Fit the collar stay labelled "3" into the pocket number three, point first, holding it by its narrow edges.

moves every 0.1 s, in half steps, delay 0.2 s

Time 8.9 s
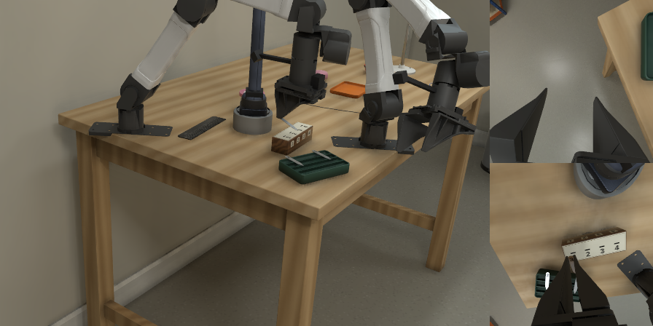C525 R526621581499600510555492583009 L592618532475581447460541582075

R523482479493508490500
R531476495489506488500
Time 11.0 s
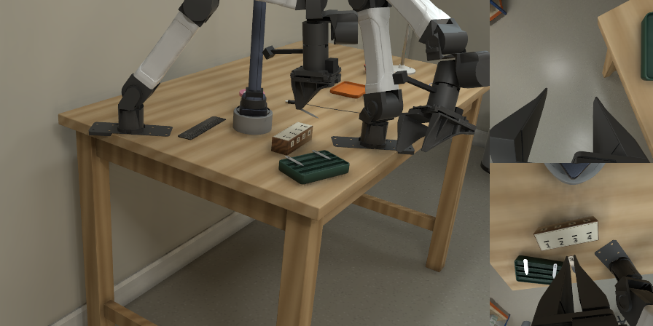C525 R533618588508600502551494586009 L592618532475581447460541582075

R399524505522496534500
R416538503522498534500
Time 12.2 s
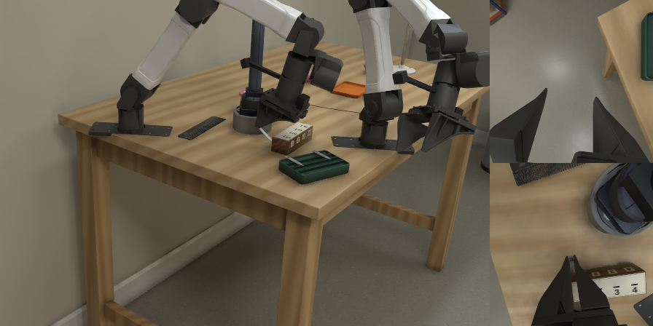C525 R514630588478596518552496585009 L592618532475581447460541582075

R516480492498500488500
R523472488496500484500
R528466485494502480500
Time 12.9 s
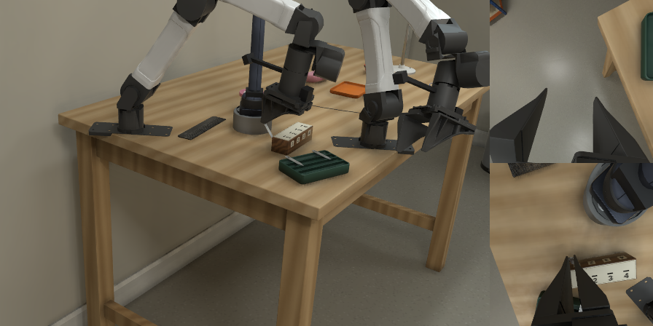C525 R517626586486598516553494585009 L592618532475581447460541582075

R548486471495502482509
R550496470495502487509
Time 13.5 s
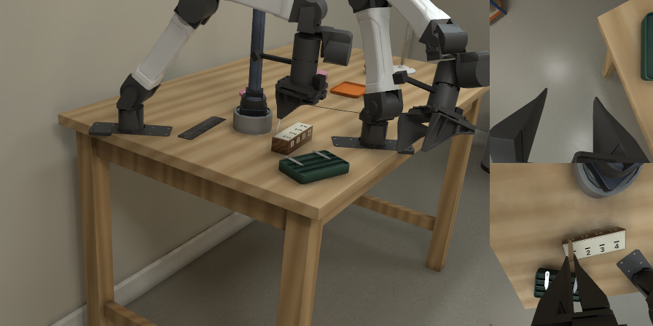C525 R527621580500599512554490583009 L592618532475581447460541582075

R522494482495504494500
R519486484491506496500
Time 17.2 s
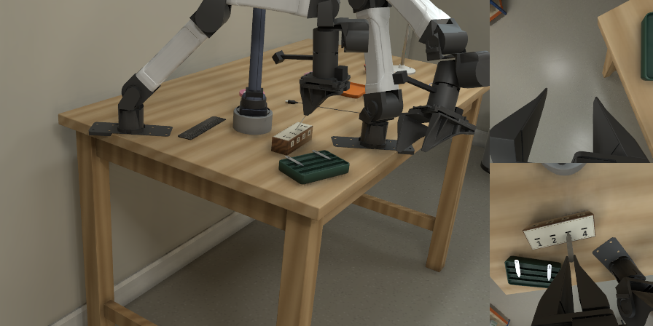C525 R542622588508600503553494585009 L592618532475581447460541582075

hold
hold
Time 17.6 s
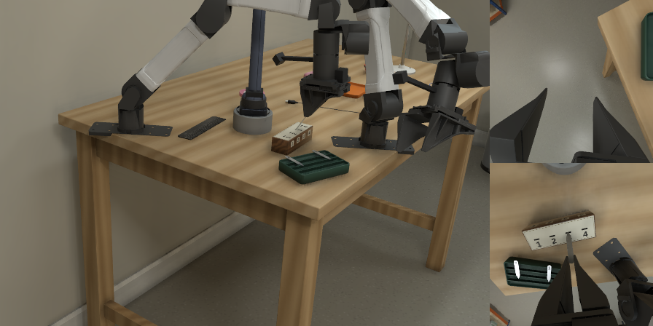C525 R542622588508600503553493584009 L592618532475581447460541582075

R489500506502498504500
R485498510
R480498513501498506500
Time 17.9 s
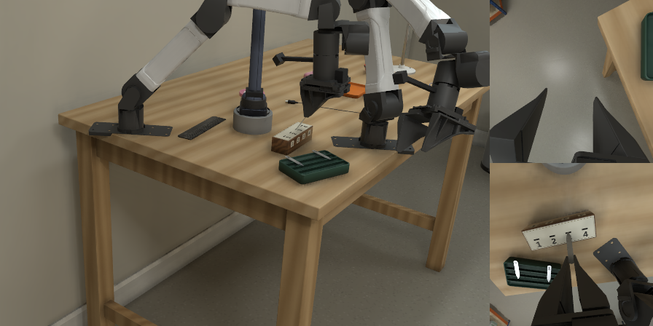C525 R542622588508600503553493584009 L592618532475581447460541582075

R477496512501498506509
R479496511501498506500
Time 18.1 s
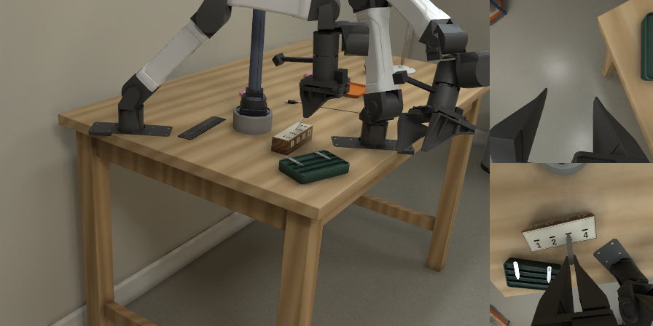C525 R541622589507600503553493585009 L592618532475581447460541582075

R477498512501498506500
R477498512501498506500
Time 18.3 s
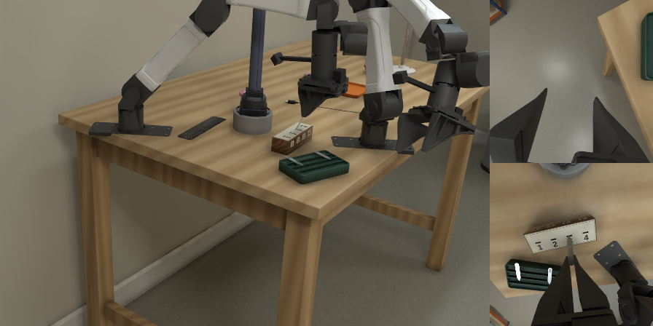C525 R540622590506600503552494585009 L592618532475581447460541582075

R480498513501498506500
R481500512501498506500
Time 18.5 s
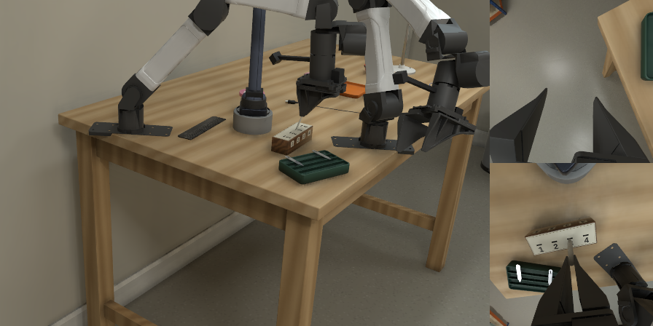C525 R539622591505600504552494585009 L592618532475581447460541582075

R483500511
R484506508501498506500
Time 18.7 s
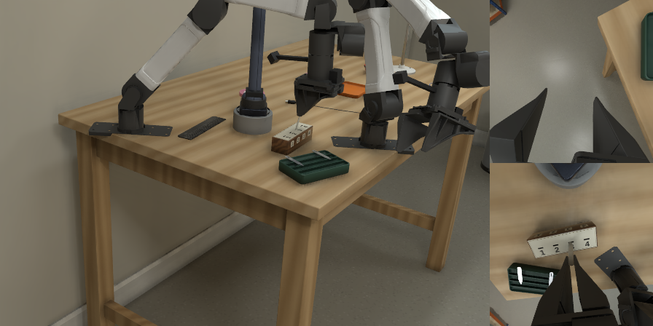C525 R538623591504600504551495586009 L592618532475581447460541582075

R488512506500498509500
R495516503
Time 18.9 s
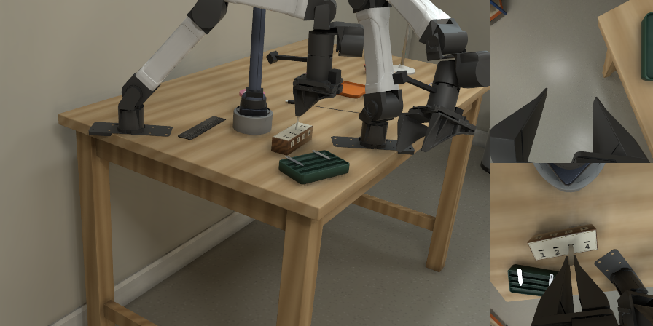C525 R537623592503600504551495586009 L592618532475581447460541582075

R496522502500500509500
R498524501500500509500
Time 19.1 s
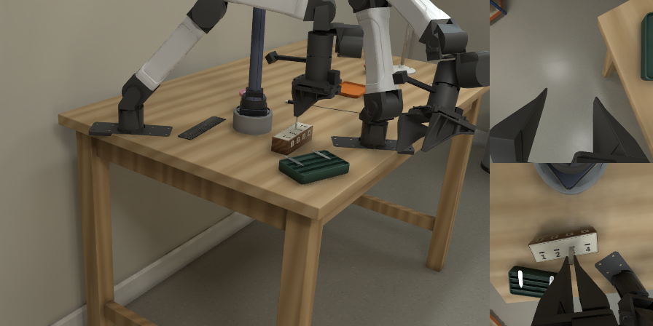C525 R536624593501600504551496586009 L592618532475581447460541582075

R498524501502500508500
R497520499501500506500
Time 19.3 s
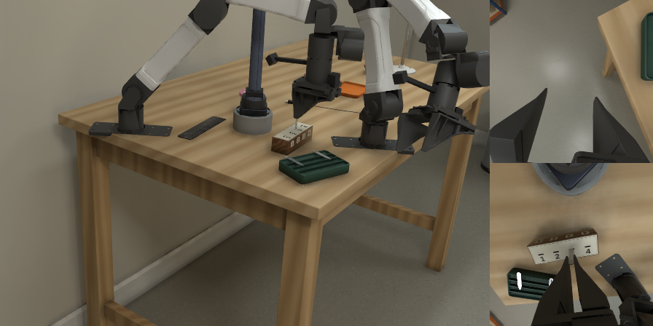C525 R536626593500600505551496586009 L592618532475581447460541582075

R497516499501500506500
R497512499
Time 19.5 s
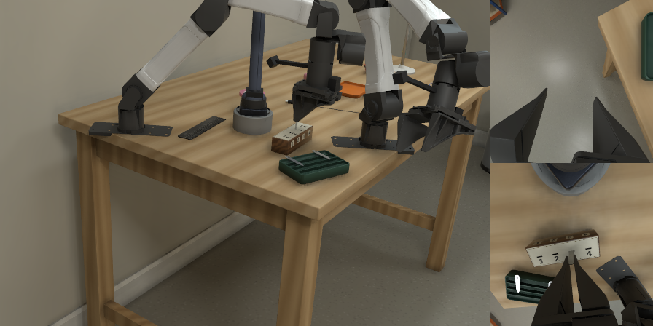C525 R536627593498600505551497586009 L592618532475581447460541582075

hold
hold
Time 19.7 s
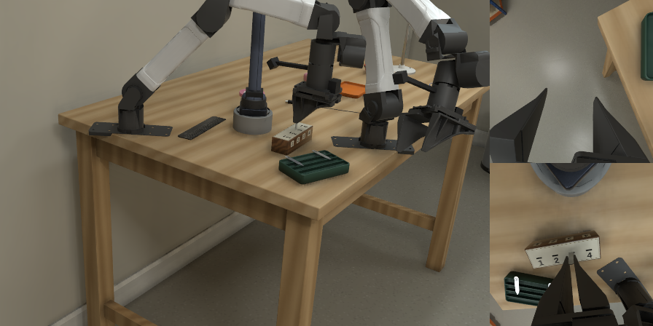C525 R536628593497600505551497586009 L592618532475581447460541582075

hold
R497502499499500503519
hold
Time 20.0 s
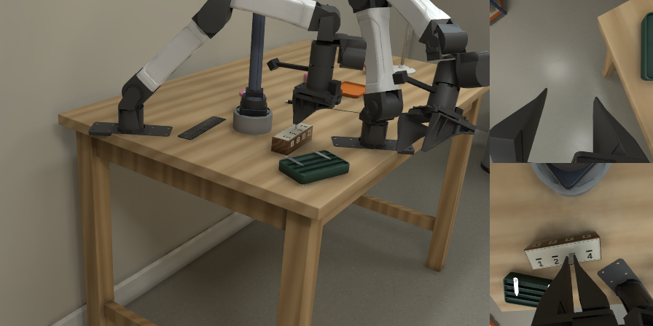C525 R536628593497600505551497586009 L592618532475581447460541582075

R497502499
hold
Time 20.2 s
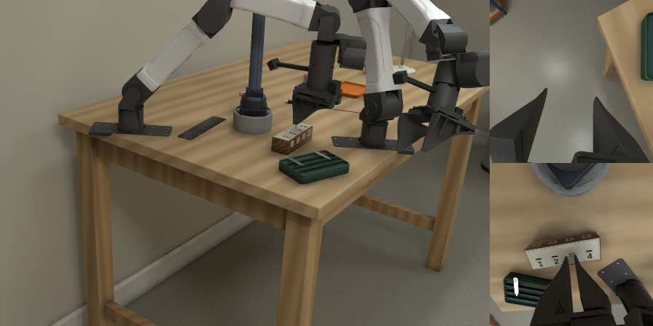C525 R536628593497600505551497586028 L592618532475581447460541582075

R508494498499500494500
R527478495499498480500
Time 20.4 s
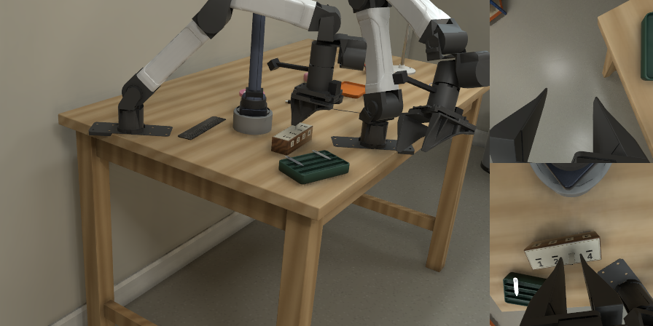C525 R536628593496600505551497586028 L592618532475581447460541582075

R537460492497498463500
R537440492497498450500
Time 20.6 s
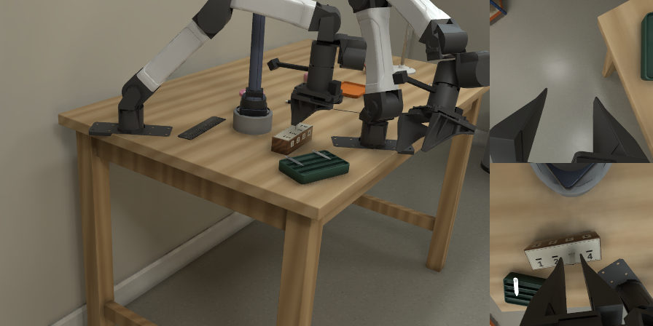C525 R536628593497600505551497586028 L592618532475581447460541582075

R527430495495498442540
R519426497494498440540
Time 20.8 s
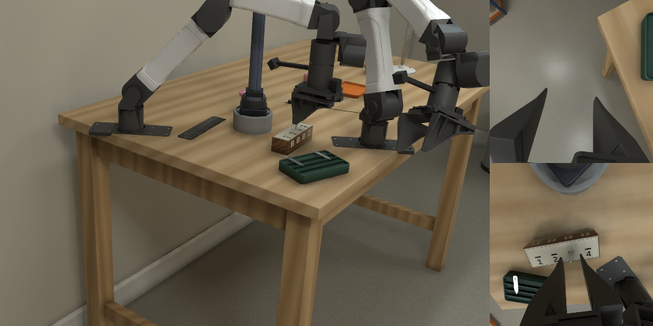C525 R538625592504600505551494586028 L592618532475581447460541582075

R511430499494498440540
R503440501494496445522
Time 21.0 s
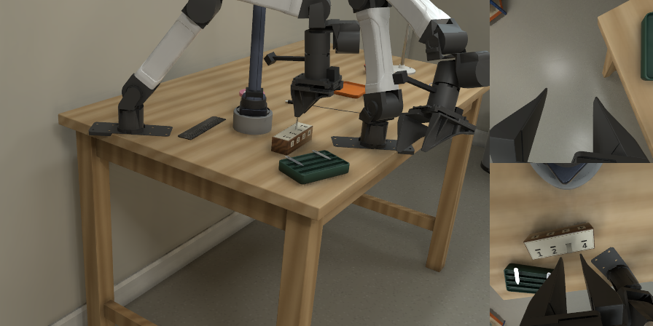C525 R538620592516599503550489586041 L592618532475581447460541582075

R495450503494496454500
R493458504494496463500
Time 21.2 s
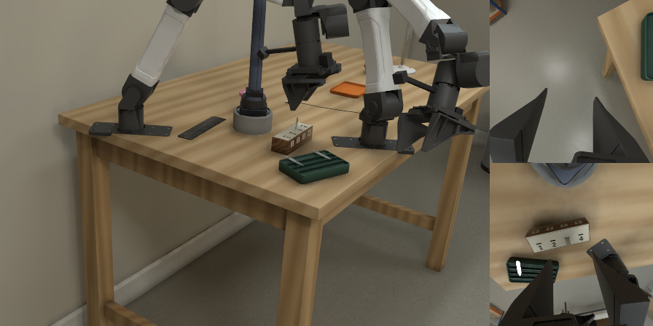C525 R536615592528596502549484586075 L592618532475581447460541582075

R499466503497498472500
R506472499498498479500
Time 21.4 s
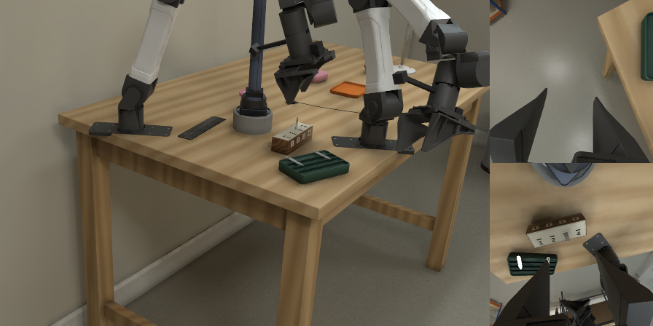C525 R534612593537593501546480586075 L592618532475581447460541582075

R511480499
R511486499
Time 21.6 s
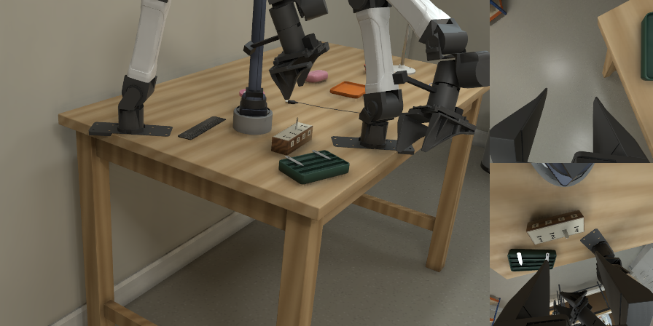C525 R533610593542591500545479587075 L592618532475581447460541582075

hold
hold
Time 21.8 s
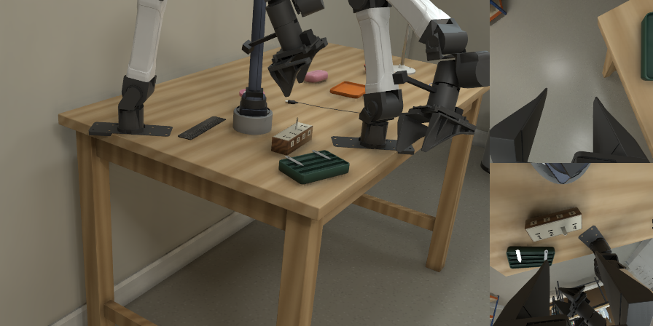C525 R534608593546589500545477587075 L592618532475581447460541582075

hold
hold
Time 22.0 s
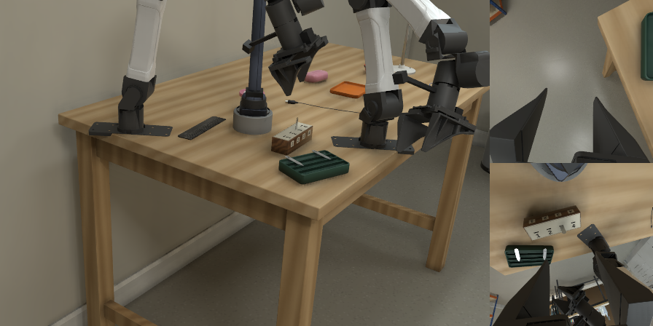C525 R534608593546589500544477587075 L592618532475581447460541582075

hold
hold
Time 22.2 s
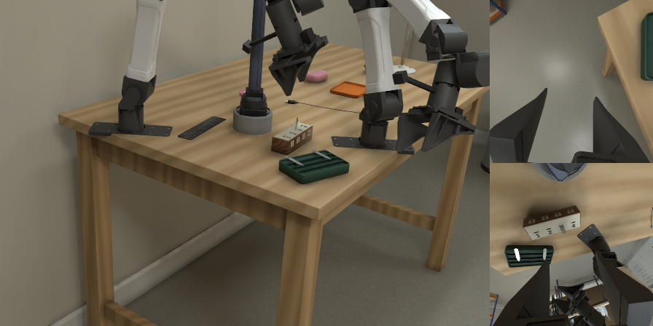C525 R534608593546589500544477587075 L592618532475581447460541582075

hold
hold
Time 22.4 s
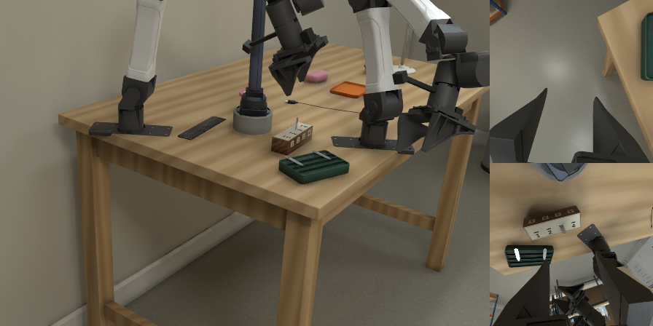C525 R534608593546589500544477587075 L592618532475581447460541582075

hold
hold
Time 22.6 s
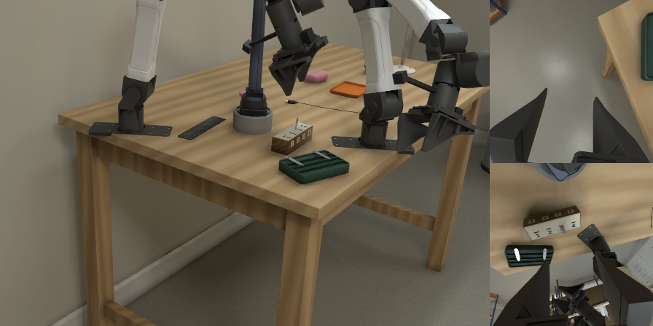C525 R534608593546589500544477587075 L592618532475581447460541582075

done
